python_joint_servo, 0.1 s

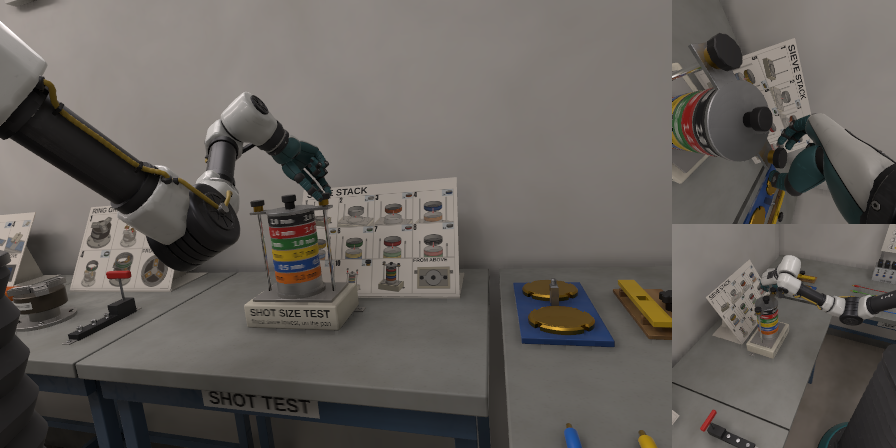R joints 30 30 90 -7 -87 -5, 510 -537 278, -16 -54 -83, 96 -28 0, 41, tips 15 18 124, 24 74 125, 6 75 125, -10 41 61, -22 41 55. Torso joints 446. Base. Camera -421 -513 367, 98 -5 -17, -7 -99 -11
arm.servo_j([0.531, 0.526, 1.575, -0.121, -1.522, -0.085])
arm.gripper.move(0.041)
arm.move_thumb(0.015, 0.018, 0.124)
arm.move_index(0.024, 0.074, 0.125)
arm.move_middle(0.006, 0.075, 0.125)
arm.move_ring(-0.010, 0.041, 0.061)
arm.move_little(-0.022, 0.041, 0.055)
torso.move(0.446)
base.move(0.000, 0.000, 0.000)

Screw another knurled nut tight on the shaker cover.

arm.servo_j([0.356, 0.750, 1.745, 0.291, -1.360, -0.229])
arm.gripper.move(0.040)
arm.move_thumb(0.015, 0.019, 0.124)
arm.move_index(0.024, 0.075, 0.125)
arm.move_ring(-0.010, 0.041, 0.064)
arm.move_little(-0.021, 0.039, 0.058)
